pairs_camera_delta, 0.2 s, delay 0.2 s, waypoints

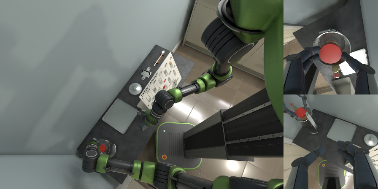R -14 155 863, -54 29 79, 6 -93 37, 31, tips 0 -24 145, 12 24 147, -12 24 147. L -255 332 904, 5 39 92, -47 -80 36, 53, tips 0 35 145, 12 -35 146, -12 -35 147. Base. Camera 1937, -4 -38 -92

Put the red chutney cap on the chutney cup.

R: position x=+1 y=+1 z=+0 rotation rx=+0.1 ry=+0.5 rz=-0.7 grip=-1 thumb thumb_x=+0 thumb_y=-1 thumb_z=+0 index index_x=+0 index_y=+0 index_z=+0 middle middle_x=+0 middle_y=+0 middle_z=+0 | L: position x=-1 y=+6 z=+17 rotation rx=+0.9 ry=-0.3 rz=+0.4 grip=-15 thumb thumb_x=+0 thumb_y=-9 thumb_z=-1 index index_x=+0 index_y=+7 index_z=-1 middle middle_x=+0 middle_y=+9 middle_z=-1 | base forward=+0 left=+0 turn_left=+0.1
